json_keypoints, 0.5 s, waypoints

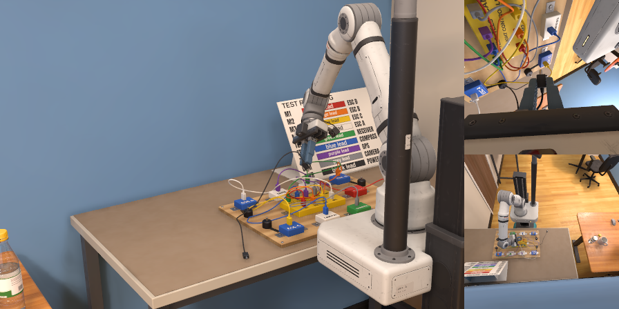R 447 39 986, -53 52 -68, -84 -21 50, 14. Base. Camera -1082 1056 1576, 85 -43 -29, -46 -89 -3
{"arm": {"points": [510.5, -22.5, 1066.6, 461.5, 42.9, 977.1, 433.1, 35.8, 993.9]}, "base": [0.0, 0.0, 0.000]}

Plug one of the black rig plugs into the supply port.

{"arm": {"points": [498.3, -150.8, 1021.2, 496.5, -59.1, 943.2, 476.6, -61.0, 944.0]}, "base": [0.1, 0.0, 0.000]}
